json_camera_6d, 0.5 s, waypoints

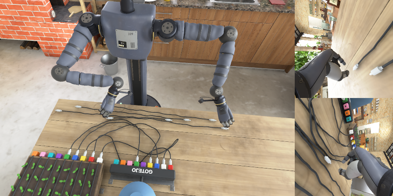R -272 100 1094, -58 54 61, 6 78 -62, 9, tips 15 29 124, 15 64 125, 6 43 74, -10 40 66, -21 39 59. L 479 156 1053, 56 57 60, 12 -77 62, 10, tips 15 -29 125, 15 -65 125, 6 -44 74, -10 -40 66, -21 -39 60. Base. Camera 990, 1 -61 -79
{"right": {"position": [-0.272, 0.100, 1.094], "rotation": [0.813, 0.323, 0.484, 0.062, 0.779, -0.624], "gripper": 0.009, "thumb": [0.015, 0.029, 0.124], "index": [0.015, 0.064, 0.125], "middle": [0.006, 0.043, 0.074], "ring": [-0.010, 0.040, 0.066], "little": [-0.021, 0.039, 0.059]}, "left": {"position": [0.479, 0.156, 1.053], "rotation": [-0.818, 0.280, 0.503, 0.119, -0.772, 0.624], "gripper": 0.010, "thumb": [0.015, -0.029, 0.125], "index": [0.015, -0.065, 0.125], "middle": [0.006, -0.044, 0.074], "ring": [-0.010, -0.040, 0.066], "little": [-0.021, -0.039, 0.060]}, "base": [0.000, 0.000, 0.000]}

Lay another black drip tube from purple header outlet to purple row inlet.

{"right": {"position": [-0.276, 0.129, 1.131], "rotation": [0.814, 0.327, 0.480, 0.054, 0.781, -0.623], "gripper": 0.010, "thumb": [0.015, 0.028, 0.125], "index": [0.015, 0.064, 0.125], "middle": [0.006, 0.043, 0.074], "ring": [-0.010, 0.040, 0.066], "little": [-0.021, 0.039, 0.059]}, "left": {"position": [0.481, 0.178, 1.082], "rotation": [-0.820, 0.294, 0.491, 0.096, -0.775, 0.625], "gripper": 0.010, "thumb": [0.015, -0.029, 0.125], "index": [0.015, -0.065, 0.125], "middle": [0.006, -0.044, 0.074], "ring": [-0.010, -0.041, 0.065], "little": [-0.021, -0.039, 0.060]}, "base": [0.000, 0.000, 0.000]}
